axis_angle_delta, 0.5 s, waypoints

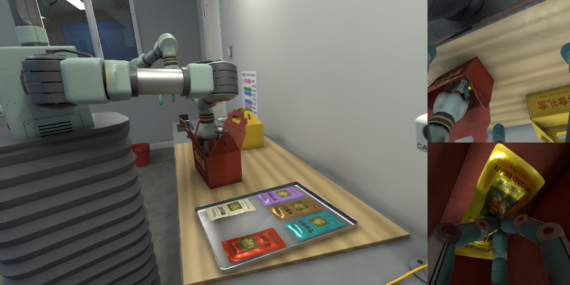R 501 -64 79, -1 0 -100, -96 27 1, 5, tips 0 -10 145, 9 6 144, -9 7 145. L 488 163 303, -3 -8 -100, 27 96 -9, 142, tips 0 82 147, 71 -41 147, -71 -41 147. Base. Camera 38 -814 426, 52 80 -31, 82 -56 -9

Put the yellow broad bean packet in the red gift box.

right position: -0.1 0.0 -3.6; rotation: 0.23 -0.96 -0.17 0.2; gripper: 0.0; thumb: 0.0 0.3 -0.1; index: -0.2 -0.1 -0.1; middle: 0.2 -0.3 -0.1
left rotation: 0.57 0.82 0.02 0.1
base: 0.0 0.0 0.0
